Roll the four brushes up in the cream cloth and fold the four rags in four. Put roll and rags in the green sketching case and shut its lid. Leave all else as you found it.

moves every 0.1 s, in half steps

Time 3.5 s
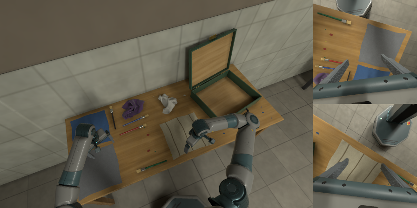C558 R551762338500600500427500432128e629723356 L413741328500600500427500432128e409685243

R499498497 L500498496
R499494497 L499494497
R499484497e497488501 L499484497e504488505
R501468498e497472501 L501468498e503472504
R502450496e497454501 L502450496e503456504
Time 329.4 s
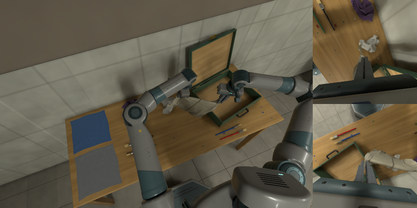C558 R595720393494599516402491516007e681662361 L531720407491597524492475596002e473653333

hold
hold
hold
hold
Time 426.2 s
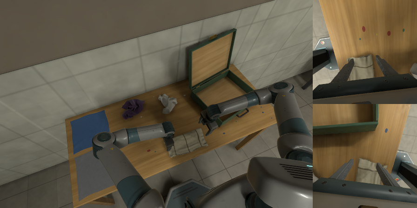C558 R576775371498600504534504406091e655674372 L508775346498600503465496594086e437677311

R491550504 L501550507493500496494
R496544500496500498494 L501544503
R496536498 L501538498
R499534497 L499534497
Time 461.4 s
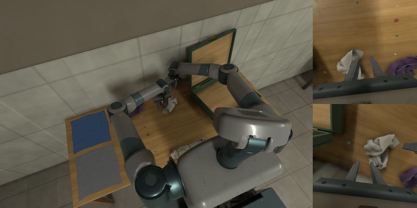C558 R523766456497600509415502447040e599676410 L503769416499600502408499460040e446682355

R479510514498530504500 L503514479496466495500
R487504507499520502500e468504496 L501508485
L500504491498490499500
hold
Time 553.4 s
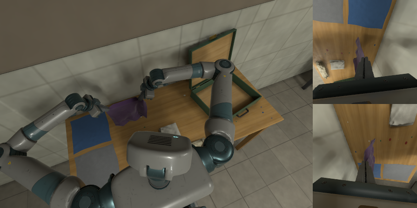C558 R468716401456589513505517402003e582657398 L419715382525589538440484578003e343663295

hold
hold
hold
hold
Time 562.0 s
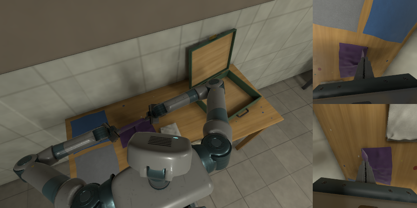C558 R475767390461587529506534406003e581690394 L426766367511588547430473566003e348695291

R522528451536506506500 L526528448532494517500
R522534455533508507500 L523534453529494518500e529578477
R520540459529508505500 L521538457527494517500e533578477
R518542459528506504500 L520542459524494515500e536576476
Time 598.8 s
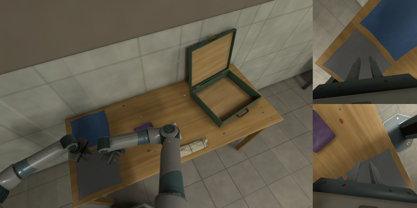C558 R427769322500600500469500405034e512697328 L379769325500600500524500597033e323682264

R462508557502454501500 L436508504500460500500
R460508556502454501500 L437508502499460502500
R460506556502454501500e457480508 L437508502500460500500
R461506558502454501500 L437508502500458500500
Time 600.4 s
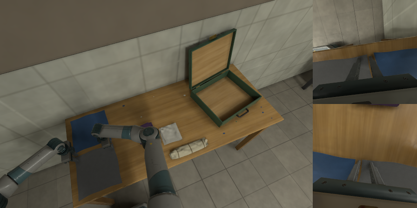C558 R408789349500600499535499406034e487699326 L351788328500600499465501594033e318692255

R501504498
hold
hold
R503502495500500500494 L503502495500500500495e503498506
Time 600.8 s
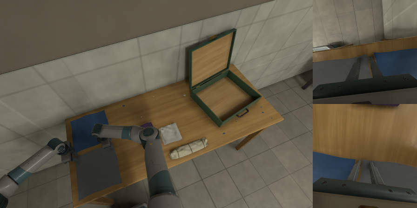C558 R408789349500600500535500406034e487699326 L351788328500600499465501594033e318693255

R503502490 L504502493
R504502489e500498500 L506502489
R505502487500500500495 L505502487500500500495
R505502487 L506502485
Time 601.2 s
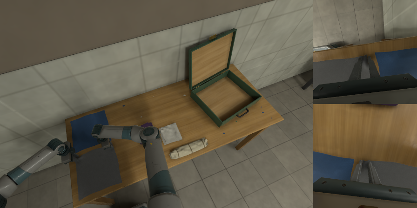C558 R409789348500600500535500406022e488699326 L352788327500600499465501594023e317692255

R507502488500500500495 L505502487500500500495
R507502488 L505502487
R506502489500500500495 L504502489500500500495
R506502489 L504502489
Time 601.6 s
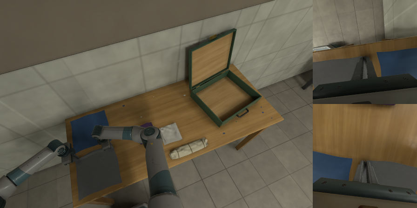C558 R409789346500600500535500406012e489699326 L352788325500600499465501594013e317692254

R506502489500500500497 L504502489500500500496
hold
R506502494500500500497 L501502494500500500497
hold
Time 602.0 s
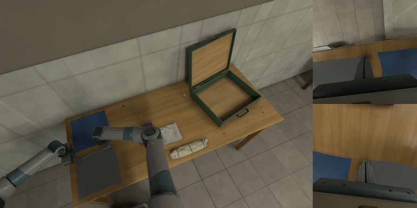C558 R409788345500600500535500406003e489699326 L353788324500600499465501594003e316692253

R504502497500500500497
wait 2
R504496497499500502504 L503496495
R503490495498500504500 L501488494501500498500
R504478493497500505500 L502478492503500495500
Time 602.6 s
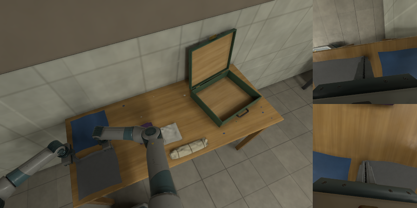C558 R410788345499600500535500406003e490699326 L353788324500600499465501594003e316691253

R504466489499500506500 L503466490506500494500
R507456483502500508500 L507458483507500495500
R511452476504500509500 L509452475507500495500
R514450467506500510500 L514448467511500497500
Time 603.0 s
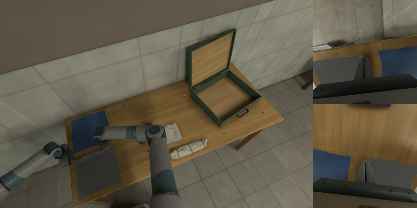C558 R410782343495600500535502406003e496697327 L353782322504600503465498594003e311689249

R516448459509500509500 L516446459513500498500
R518448451512500507500 L518446451515500501500
R519448444515500506500 L519446444516498504500
R521450441517502507500e536482506 L521448441518498505500
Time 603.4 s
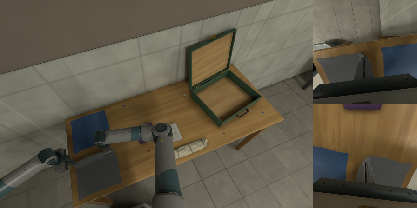C558 R413774336490599507535510407003e504694329 L356774314503599511465490593003e304685241

R522452439518502508500 L522452439519498506500
R524460436521502507500 L524460436521500507500
R524470431523500508500 L524470431523500508500
R527480430525500509500 L525482429525500509500e478508453
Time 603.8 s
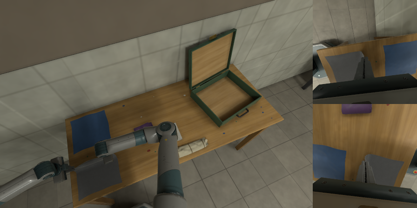C558 R416767326486597519533523408003e509693329 L359767304499597523465478591003e299684232

R526488428526500510500 L526488428527500508500
R526492428529502509500 L526494428529500509500
R526500428529502509500 L526498428529498509500
R524510431531502510500 L525508429531498510500
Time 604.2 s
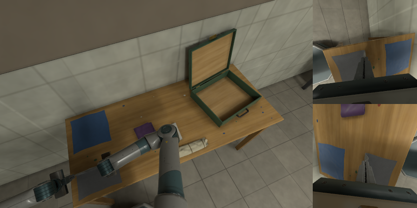C558 R421766314480592534531539413003e510698327 L364766292494592539467461586003e296688224

R525520434531502510500 L524520431531498510500
R524528436531500510500 L525528434531498510500
R524530436531500510500 L523530437531500510500
R521534441528502511500e476566464 L522532444529500509500
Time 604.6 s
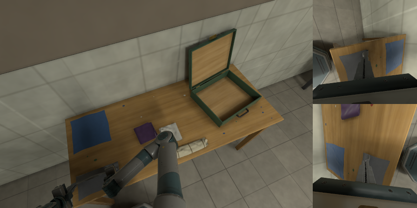C558 R425770303475583550528555421003e507709322 L367770282488583554468445578003e298699215

R519538449526502510500e479562463 L518536451526500510500
R516542459523502508500 L516542459525498509500
R514544467521502507500 L514544467521498507500
R510542474516500504500 L511542472518500505500e519544474
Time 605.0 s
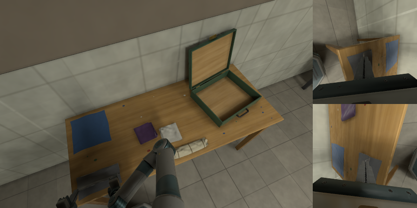C558 R427777296472574561524567430003e504719316 L370777274484574565471433569003e301710208

R510540478511500504500 L508540477511500504500
R507534483 L507532483
R507526488 L507526488
R505516491 L505516491
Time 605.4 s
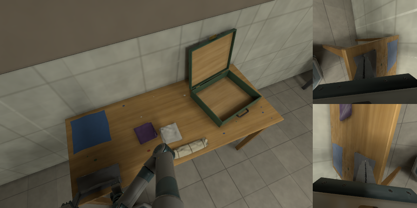C558 R428783293470570565523571433003e504725312 L371783271483571569472430565003e303715205

L503508495
hold
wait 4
R504498500 L503496499
hold
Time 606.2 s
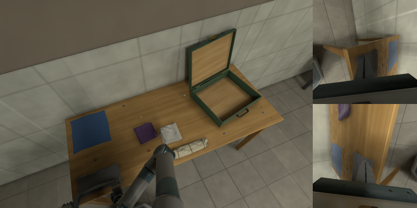C558 R428784293470571564523571433003e504725312 L371784271483571569472430565003e303716205

hold
L503498499
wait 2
R504498497 L502498496
R505498496500500500510 L503498495500500500504
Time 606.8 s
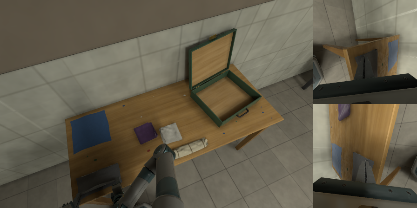C558 R429784293470571564523571433003e504725312 L371784271483571569472430565003e303716205

R506498494500500500505 L504498493
L504498493502500501506
R503500495500500500497
hold
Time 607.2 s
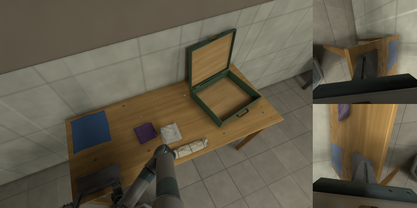C558 R429784292470571564523571433009e504726311 L372784270483570569472429565009e304716205

L502498501500500500500
R503498499500500500505 L502498501500500500505
hold
L502498496498500499500
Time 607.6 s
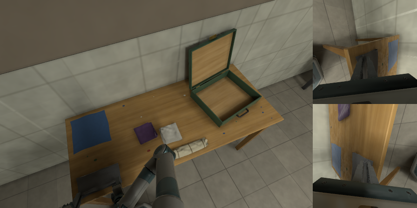C558 R429784292471571564523570433014e504726311 L372784270483570569472429565014e304716205

R504498493492500498500 L505500491490500497500
R505500487482500495500 L505500487482500495500
R507502483471500491500e511476517 L507502483473502492500
R508506482466498488503 L508504482465502490503
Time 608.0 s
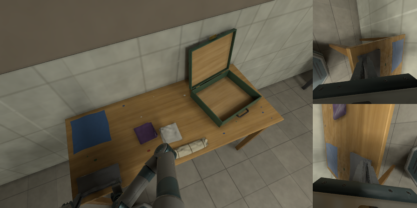C558 R430784290473578557525562426014e506724312 L372784268486578561470438572014e303714206

R508506482460498485500 L508504482459502487500
R507506479459498487500 L509506480458500486500
R508502477461498488497 L510504478462500486500e486454533
R510500474466498488491 L509500475466500488500e488460530
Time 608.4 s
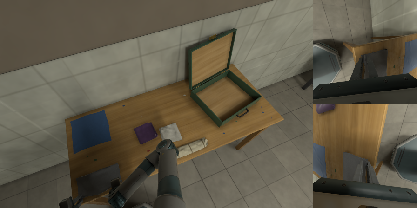C558 R431785287480590537531542415006e509719316 L373785265492590542467458584017e300708211

R511494472471500491503 L511494472471502491500e489466524
R513488473475500491514 L509486471474502493503e490470518
R513470480477500492500 L505470475475502491500e489460517
R514454487475498491508 L499454481475500491511
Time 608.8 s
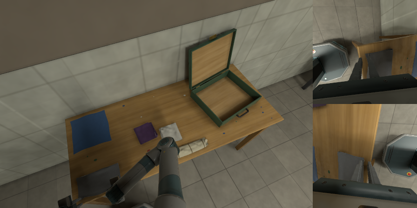C558 R433783283485596524533528410029e510716318 L374783261497596528466473590028e298702214

R516436495473498492500 L492436489473500492500
R516424504471498491505 L488424493473502492505
R517426507474500493500 L486424497474502493500
R514436508479500493500 L489434496477500492500
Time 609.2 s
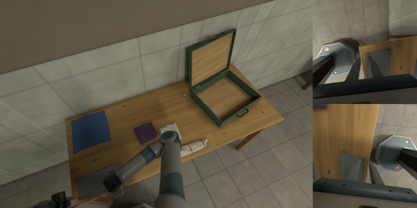C558 R435771284489599509534512407034e513707323 L372771260502599514465488593033e295691216

R510458503487500495500 L495456497
hold
hold
hold
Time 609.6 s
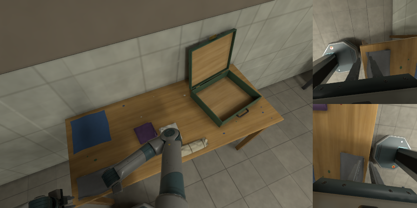C558 R436768284491599504534507406034e514703325 L371767260504599509465493593033e294687217

hold
R496498498498508499500 L499498506499508502500
R490498497498518499500 L495498513499518502500
R484498496496530498500 L491500525499528502500
R480500496496538498500 L489500533498536504500
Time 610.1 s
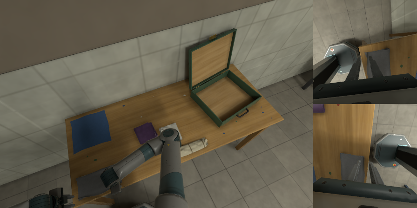C558 R434768284492600504527506404034e512704325 L370767262504600508472493596033e294685218

R476500494496544498500 L487498536498540504500
R476498494496546498500 L486498538498542504500
R476498494496546498500 L487498536498542504500e503474527
R474498493498546499503 L489498537498542504500
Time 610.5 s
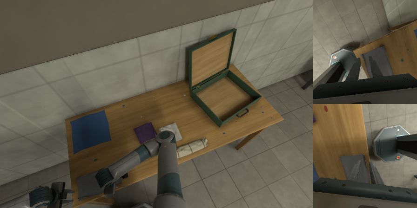C558 R430768283494600503502504400034e507708323 L368767268504600506495494600033e294682222

R476500494498546499500e465514492 L486498538498542504500
R474498493496546498500e466516491 L486496538498542504500
R476498494496546498500e468514492 L486498538498542504500
R476498494496546498500e466506495 L487498536498542504503
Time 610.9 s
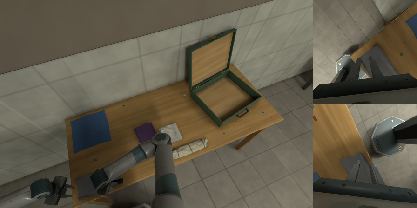C558 R426768282497600503475502403037e501711321 L365767274503600504520496598033e295679227

R474498493496546498500e467504498 L486498538498542504500
R476498494496546498500e466496500 L488496539498544504500
R474498493496546498500e467498498 L488496539498544504500
R476498494496546498500e468492501 L487498536498542504500
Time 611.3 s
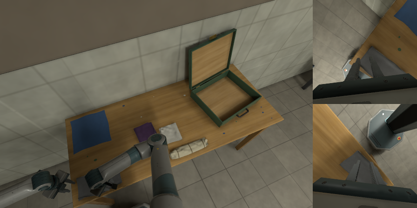C558 R421768281499600502451501413037e496711321 L363767281502600501544498590036e297676231

R473500492496544498500e467498498 L487500536498542504500
R468500492498544499503e464502494 L490500535498542504500
R454504488499542502500e452492496 L495504529496544503500
R440506485501540503500e441490495 L501506523496544500500
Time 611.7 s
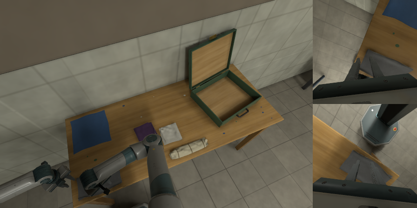C558 R416768280500600500430500428040e489711320 L361768287501600499564500577036e298674235

R429508484501538503500e432498488 L504510518493544496500
R423510483501538503500e430510478 L503512515493544496500
R421510482503538504500 L505512516493544496500
R419512481503538504500 L506512515493544496500
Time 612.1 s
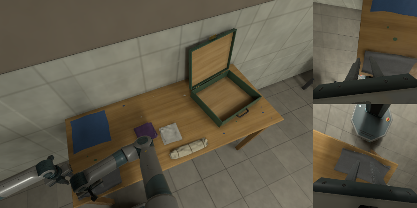C558 R403770278499600501416500446040e478711317 L361770290502600495582501558036e301674239

R419512481503536504500 L507512513493544496500
R417514482503532504500 L508516511493540496500
R411520479502524501500 L508520507496528495500
R406528476501514498500 L510526503498516495500
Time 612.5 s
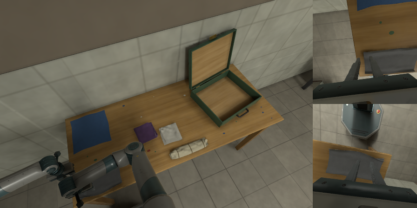C558 R389773275499600502407500462040e465714311 L362773292503599490593501538036e303675243

R403534472500506496500 L510530499501506494500
R409540471499502493500e409498446 L511536497503502495500
R430546478 L508544498
R458554486 L505552498502500496500
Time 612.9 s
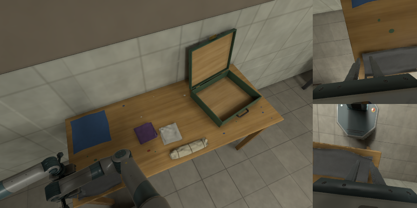C558 R374779270503600502406504465040e450715301 L363779292505599491594498535036e304679243

R482552495 L505550498501500498500
R496546498 L505544498
R501534498 L503532499
R503524499 L501522498
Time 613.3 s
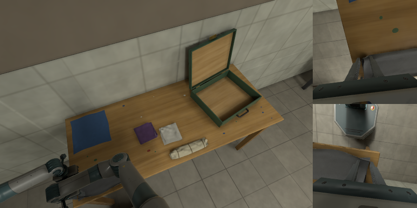C558 R371787269503600502406504465040e449718298 L363787292506599491594497535036e305684243

L501512498
hold
R503504499
hold
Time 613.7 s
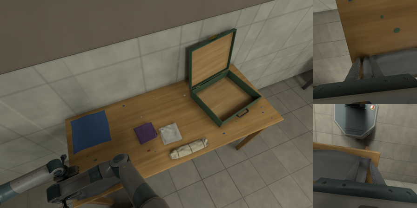C558 R371788269502600502406503465039e449718298 L363788292506599491594497535036e306685243

hold
R504504500501500498495 L503500499500500500497
R506504501 L504500500500500500495
R511504501501500498495 L507502499500500500496
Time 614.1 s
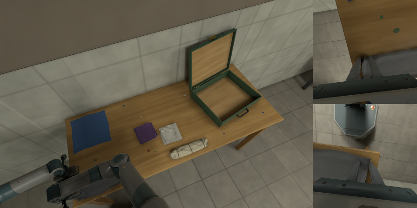C558 R371788269503600502406503465030e449718298 L363788292507599491594497535029e306685243

R512504502 L507502499500500500494
R512504502501500498495 L507500499
R511504504 L507502499500500500495
R511504504501500498495 L509502500
